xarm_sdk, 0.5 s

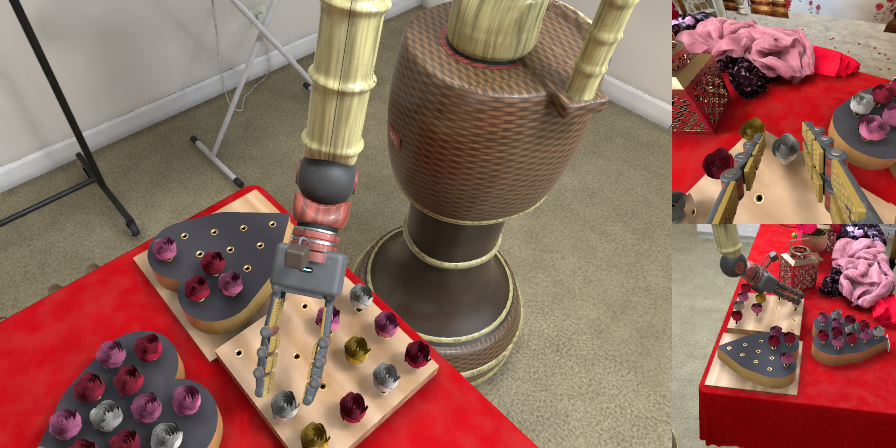R 535 465 99, 41 71 -58, 86 -50 -1, 47. Camera 561 750 747, -19 -62 -76, -96 29 0
arm.set_servo_cartesian([535.2, 465.1, 99.0, -179.5, -54.6, 59.4])
arm.set_gripper_position(300)

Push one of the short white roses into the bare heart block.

arm.set_servo_cartesian([541.0, 472.9, 78.8, -180.1, -52.7, 60.0])
arm.set_gripper_position(178)
